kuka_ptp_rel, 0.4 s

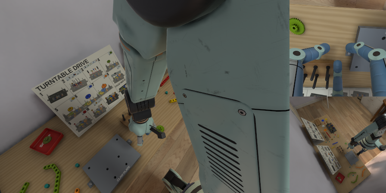R joints 16 12 139 16 17 -94, 286 -81 804, 5 2 -100, 45 89 4, 34, tips 0 -25 146, 22 13 147, -22 12 147. Torso joints 193. Base. Camera 87 82 1355, 45 -46 -76, -76 -64 -6

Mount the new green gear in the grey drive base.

PTP_REL {A1 13.38, A2 4.19, A3 -2.32, A4 3.83, A5 0.75, A6 -14.29}
GRIP(34.3)
